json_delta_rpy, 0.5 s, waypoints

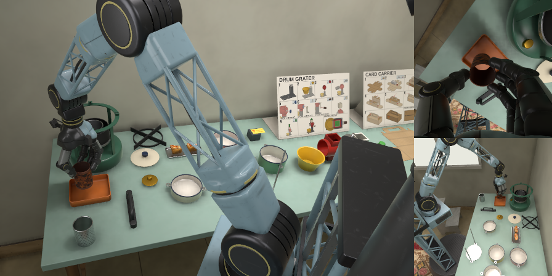R 701 -209 924, 0 -1 -100, -20 -98 1, 52, tips 0 -40 176, 30 20 178, 0 36 178, -30 21 178. Base. Camera 100 451 1695, 20 -77 -60, -94 -32 10

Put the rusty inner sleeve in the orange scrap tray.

{"arm": {"position": {"x": 0.0, "y": 0.0, "z": -50.0}, "grip": 0.25, "thumb": {"thumb_x": 0.0, "thumb_y": 21.8, "thumb_z": -5.9}, "index": {"index_x": 0.0, "index_y": -11.5, "index_z": -3.9}, "middle": {"middle_x": 0.0, "middle_y": -12.8, "middle_z": -2.9}, "ring": {"ring_x": 0.0, "ring_y": -11.6, "ring_z": -3.9}}, "base": {"forward": 0.5, "left": -0.3, "turn_left": 0.0}}
